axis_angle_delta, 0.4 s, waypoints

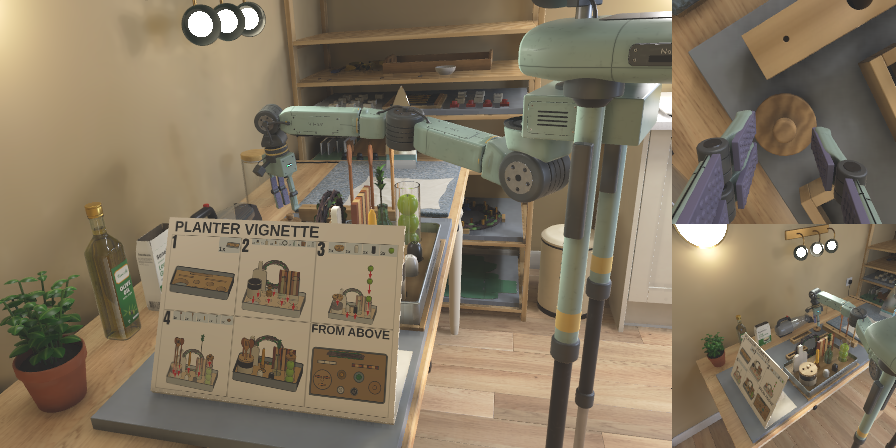R 909 14 102, -2 -14 -99, -98 18 0, 42. Base. Camera -116 1152 625, 56 -74 -37, -81 -58 -7

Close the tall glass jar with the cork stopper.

position: -0.1 0.1 -3.5
base: 0.0 0.0 0.0
